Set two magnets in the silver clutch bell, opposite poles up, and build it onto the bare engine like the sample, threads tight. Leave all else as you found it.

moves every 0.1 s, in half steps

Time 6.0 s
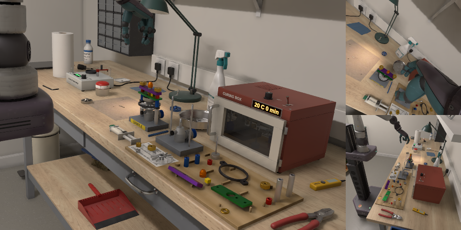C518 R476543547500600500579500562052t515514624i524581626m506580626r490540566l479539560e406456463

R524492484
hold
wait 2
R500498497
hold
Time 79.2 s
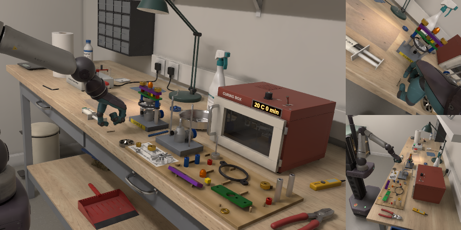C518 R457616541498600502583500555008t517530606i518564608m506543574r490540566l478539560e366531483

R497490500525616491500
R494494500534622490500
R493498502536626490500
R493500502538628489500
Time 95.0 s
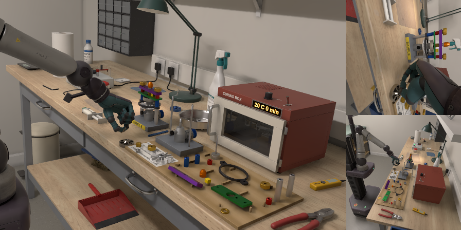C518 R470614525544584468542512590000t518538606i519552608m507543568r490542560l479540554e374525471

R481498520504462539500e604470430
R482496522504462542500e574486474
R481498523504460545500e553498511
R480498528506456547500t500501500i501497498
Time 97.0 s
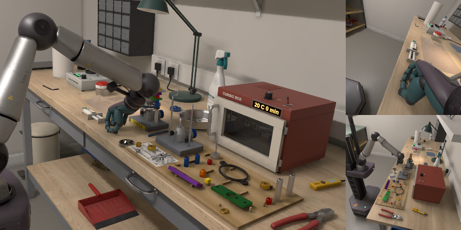C518 R455623542473595485449500586000t518536605i519554607m507544563r490543557l478541551e414536497

Rt500488502i498514500m500499506l500499503
Rt499490501i498512500m499500506l501498506
Ri500503500m499500506r500498504
Rt499500501i500497500m500500506r500499506l501499505
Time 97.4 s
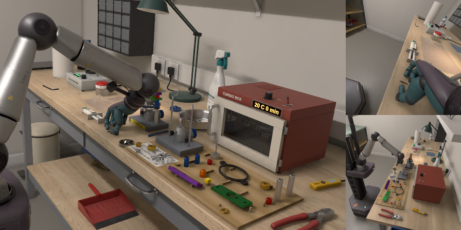C518 R455623542473595484449500586016t518525606i517568607m506543571r490541562l479539557e414536497

Rt499502501m500500504
Rt499503501
Rt500503500i500500501
Ri500498499m500500499r500500499l500500499
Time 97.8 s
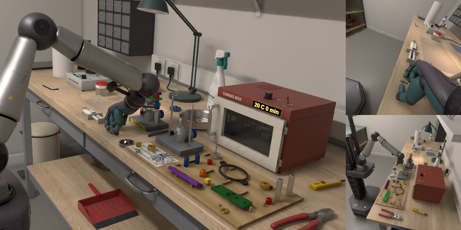C518 R455622542473595484449500586012t518527606i518565608m506543574r490541566l479539560e414536497

Rt500504499i501495498m500500497r500500497l500500497
R500500497t500504499
R500488497500502500500i501496499m500500497r500500497l501500497
R500476497499508499500t499500502i499503502m500500502r500500502l500500502
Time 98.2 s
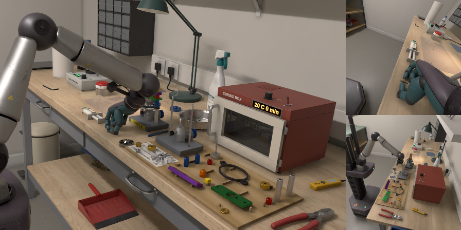C518 R455623542473595484449500586005t518532605i519560606m506543571r490540563l479539557e414536497

R501472496498526496500r500500502l500500502e471480481
R503476494497548489500t499498501
R501484496498552487500t500499500m500500501r500500501l500500501
R500490494498538490500
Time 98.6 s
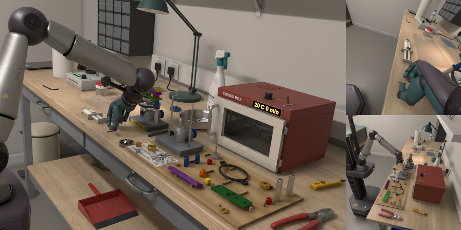C518 R455619542475596488467503594008t517530607i518564608m506543574r490540565l479539559e408532492

hold
hold
R500498497500502500500
hold
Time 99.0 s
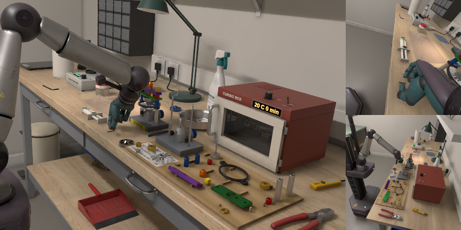C518 R456618542475596490475504597008t517530607i518564608m506543574r490540566l479539560e406530490

hold
R500498497500512497500
R500496497498528493500
R500492494497550489500
R500488494498568484500
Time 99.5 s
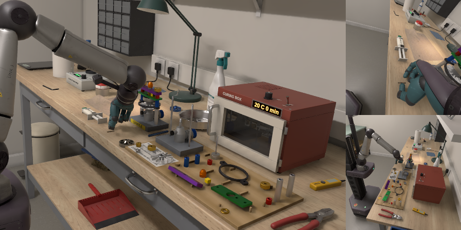C518 R456618542477597492488506599008t517530607i518564608m506543574r490540566l479539560e403528487

R501486493495582482500
R501486493495590479500e431468407
R501488493495590479500e436474413
R500490494497586480500e441484428
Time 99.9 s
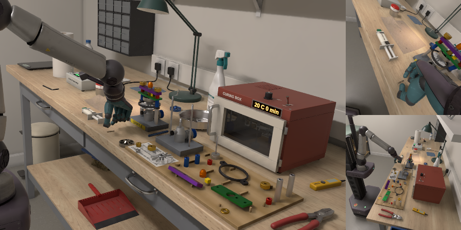C518 R456617541485599497534508594008t517530607i518564608m506543574r490540566l479539560e392523473

R500490497498580482500e441492455
R500490500498576482500
R499490501501578482500
R499492501505582483500
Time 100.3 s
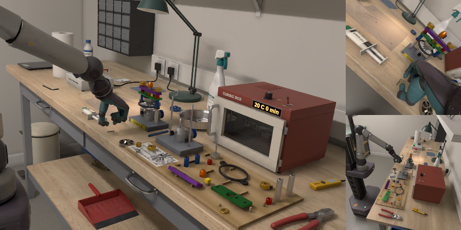C518 R457616541493600500571505570008t517530607i518564608m506543574r490540566l479539560e381523470

R496490502511590486500
R494490500517594488500
R493492499524600489500
R494494500529606489500
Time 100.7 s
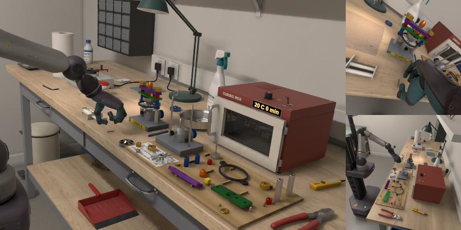C518 R456615542502600508596496527008t517530607i518564608m506543574r490540566l479539560e356537487

R494498500534610490500
R493500502534614490500
R490504502535614492500e440684602
R490504502534612490500
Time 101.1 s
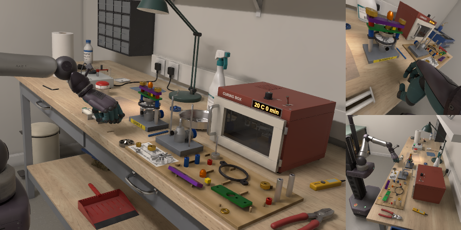C518 R456614543516596521593492465008t517530607i518564608m506543574r490540566l479539560e339565504

R492506503531602491500
R493504502527590492500
R494504500521570495500
R497502500517550497500
